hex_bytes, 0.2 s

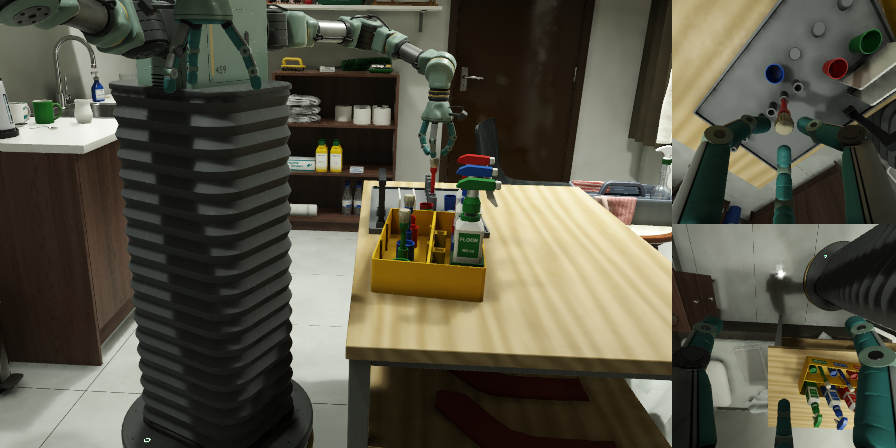R -213 87 1006, 0 100 0, 51 0 86, 142, tips 0 -82 147, 71 41 147, -71 41 147. L 297 345 1730, 0 100 0, -31 0 -95, 35, tips 0 25 146, 22 -13 146, -22 -13 147. Base. Camera 525, 0 31 95, 100 -1 0

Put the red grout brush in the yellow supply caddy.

800800800800800800000800800800800800800800800800800801924800800800C09800800800800800800800800800800800800
